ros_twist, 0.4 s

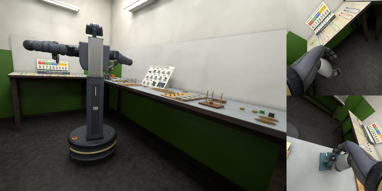R 575 -275 928, 0 0 -100, 11 99 0, 17, tips 14 30 124, 23 64 125, 6 62 125, -10 41 63, -21 39 57. L 452 393 1027, 0 0 -100, -99 -14 0, 42, tips 15 -18 125, 24 -75 125, 6 -76 125, -10 -40 66, -21 -39 59. Base. Camera -1510 121 1025, 89 -42 -19, -41 -91 8

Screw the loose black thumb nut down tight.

right_twist: {linear: {x: 0.000, y: 0.000, z: -0.001}, angular: {x: 0.02, y: -0.01, z: -1.69}}
right_gripper: {position: 0.002}
right_thumb: {thumb_x: 0.000, thumb_y: 0.000, thumb_z: 0.000}
right_index: {index_x: 0.000, index_y: 0.000, index_z: 0.000}
right_middle: {middle_x: 0.000, middle_y: 0.000, middle_z: 0.000}
right_ring: {ring_x: 0.000, ring_y: 0.000, ring_z: -0.007}
right_little: {little_x: -0.001, little_y: 0.000, little_z: -0.004}
left_twist: {linear: {x: 0.000, y: 0.000, z: 0.000}, angular: {x: 0.00, y: 0.00, z: 0.00}}
left_gripper: {position: 0.042}
left_thumb: {thumb_x: 0.000, thumb_y: 0.000, thumb_z: 0.000}
left_index: {index_x: 0.000, index_y: 0.000, index_z: 0.000}
left_middle: {middle_x: 0.000, middle_y: 0.000, middle_z: 0.000}
left_ring: {ring_x: 0.000, ring_y: 0.000, ring_z: 0.000}
left_little: {little_x: 0.000, little_y: 0.000, little_z: 0.000}
cmd_vel: {linear: {x: 0.000, y: 0.000}, angular: {z: 0.000}}
